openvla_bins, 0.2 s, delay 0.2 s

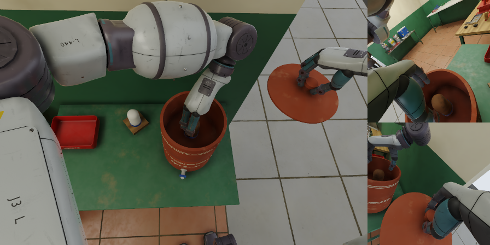R 381 -114 618, -8 37 92, -65 -72 24, 19, tips 21 37 153, 29 77 154, 5 74 154. L 36 -24 644, -4 42 91, 46 -80 39, 80, tips 21 -8 153, 30 -108 155, 6 -108 154. Camera 925, 4 -42 -91

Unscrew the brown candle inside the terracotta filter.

128 128 128 128 128 128 8 128 128 128 128 128 128 128 128 128 127 132 138 128 128 128 165 128 125 128 128 130 128 128 130 128
